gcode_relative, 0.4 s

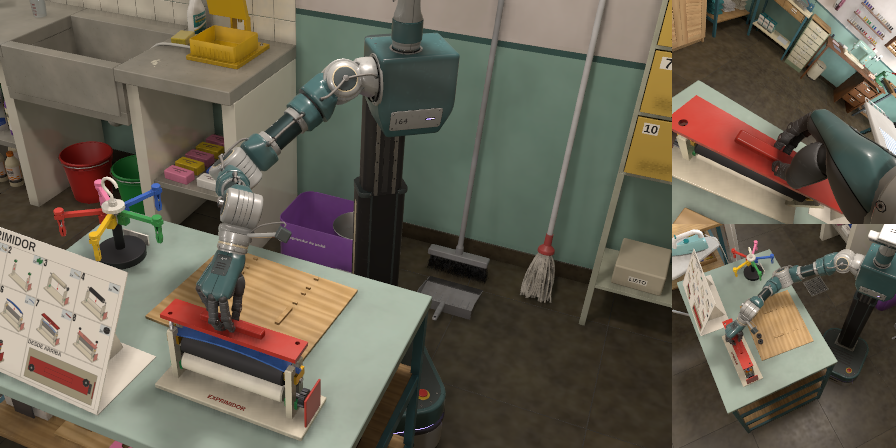R 591 -513 202, 6 5 -100, 78 -62 2, 13, tips 15 32 124, 24 60 126, 6 60 125, -10 42 56, -22 42 51. Base. Camera 1717 -585 1171, -81 20 -55, 23 97 2

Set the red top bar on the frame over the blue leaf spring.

G91 G1 X0.5 Y-0.5 Z-5.1 A0.1 B-0.4 C0.0 S0.3
